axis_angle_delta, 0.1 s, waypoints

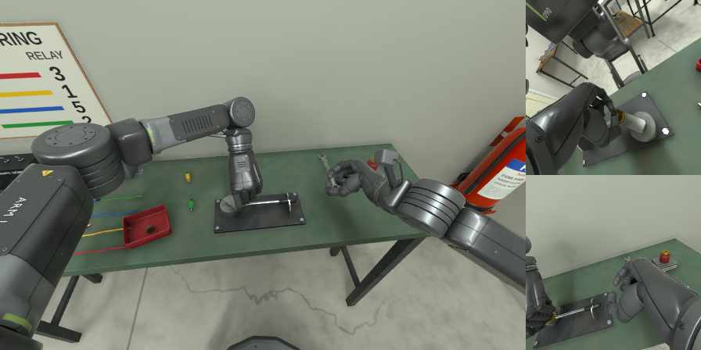R 455 -137 1002, 26 72 -64, 94 -34 0, 5, tips 17 33 106, 18 62 108, 7 44 74, -10 41 66, -21 39 59. L 446 71 929, -1 0 -100, 98 21 -1, 2, tips 18 -34 106, 19 -57 108, 6 -45 63, -10 -43 56, -22 -42 51. Head 2 45. Camera 86 1 1406, 69 2 -72, 3 -100 0

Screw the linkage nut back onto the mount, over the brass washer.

right position: 0.0 0.0 -0.1; rotation: 0.43 -0.45 0.78 0.3; gripper: 0.4; thumb: 0.0 0.0 0.0; index: 0.1 -0.1 -0.1; middle: 0.0 0.0 0.0; ring: 0.0 0.0 0.0; little: 0.1 0.0 -0.1
left position: 0.0 -0.1 -0.3; rotation: 0.01 0.00 1.00 13.5; gripper: 0.5; thumb: 0.0 0.2 0.0; index: 0.0 -0.1 0.0; middle: 0.0 0.0 0.1; ring: 0.0 0.0 0.0; little: 0.1 0.1 0.2
head: -0.1 0.0
